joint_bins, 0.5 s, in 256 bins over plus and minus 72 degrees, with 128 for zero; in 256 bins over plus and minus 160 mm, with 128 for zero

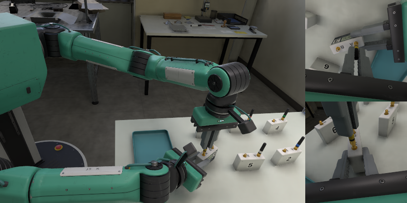R joints 73 -8 -66 37 -62 41 -65, 787 242 40, 20 92 -33, 98 -21 0, 25. L joints 85 20 -57 49 64 -109 162, 788 249 103, 0 0 -100, -65 -76 0, 7. Torso joints 444. Camera 876 -177 517, -46 68 -57, 80 59 7

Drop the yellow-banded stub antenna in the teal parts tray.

128 129 128 129 128 128 129 150 132 127 129 127 128 124 127 1 128
